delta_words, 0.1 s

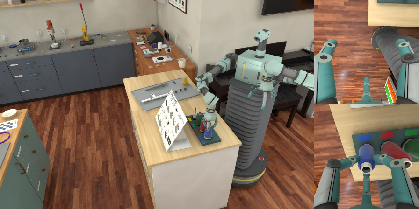R 318 1105 1263, -1 100 0, 37 0 93, 38, tips 0 -27 146, 23 13 147, -23 13 147. L 631 855 1222, 0 100 0, -72 0 70, 142, tips 0 82 147, 71 -41 147, -71 -41 147. Base. Camera 1232, -3 57 82, 100 5 0

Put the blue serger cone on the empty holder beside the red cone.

R down 2 tipaway 0 open 3t500498500i502501500m498501500 L right 0 B500500500
